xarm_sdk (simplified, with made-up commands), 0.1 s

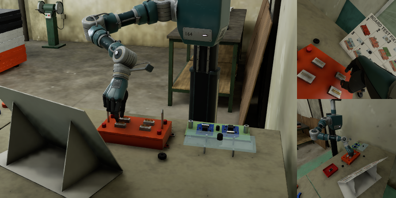R 595 -96 86, 1 -1 -100, 98 18 1, 15, tips 15 26 125, 15 68 125, 6 44 74, -10 40 66, -21 39 59. Base. Camera 1604 543 624, -83 -43 -37, -46 89 0
arm.set_servo_cartesian([594.9, -95.6, 86.4, 179.6, 0.7, 100.3])
arm.set_gripper_position(132)
arm.move_thumb(14.7, 25.8, 124.5)
arm.move_index(15.0, 67.7, 125.1)
arm.move_middle(6.1, 43.6, 74.1)
arm.move_ring(-9.8, 40.1, 66.2)
arm.move_little(-21.4, 38.6, 59.1)
base.move(0.0, 0.0, 0.0)

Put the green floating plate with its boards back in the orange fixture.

arm.set_servo_cartesian([590.2, -86.9, 135.8, 179.6, 0.7, 100.4])
arm.set_gripper_position(134)
arm.move_thumb(14.9, 25.6, 124.6)
arm.move_index(14.5, 68.0, 124.9)
arm.move_middle(6.0, 43.7, 74.1)
arm.move_ring(-9.8, 39.8, 65.9)
arm.move_little(-20.9, 38.7, 58.3)
